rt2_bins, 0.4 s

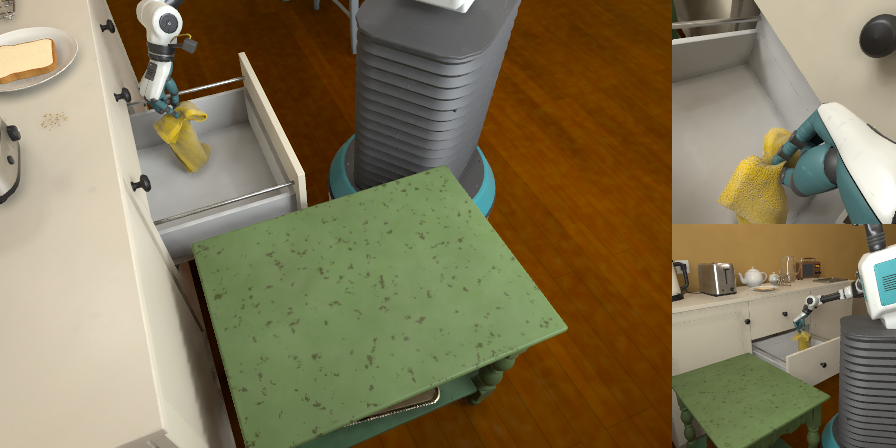R 451 -513 581, -15 14 -98, 98 -14 -17, 0, tips 4 36 124, 18 47 124, 6 45 63, -10 43 56, -22 42 51. Camera 1096 311 1383, -53 -29 -80, -48 88 0

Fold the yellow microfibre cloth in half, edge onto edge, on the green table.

0 154 160 98 124 107 131 255 128 128 128 128 128 128 128 128 128 128 128 128 128 128 128
